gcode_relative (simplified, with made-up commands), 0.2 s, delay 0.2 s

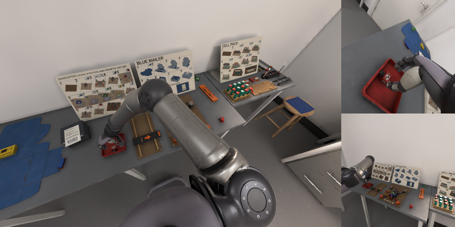R 438 196 54, 1 0 -100, 7 100 0, 40, tips 12 13 104, 20 66 105, 5 66 105, -9 34 55. Base. Head -22 55. Camera 118 -27 665, 53 -21 -82, -38 -93 0

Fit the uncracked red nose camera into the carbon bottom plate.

G91 G1 X-5.7 Y-56.4 Z0.5 A0.1 B0.3 C-9.2 S43.7
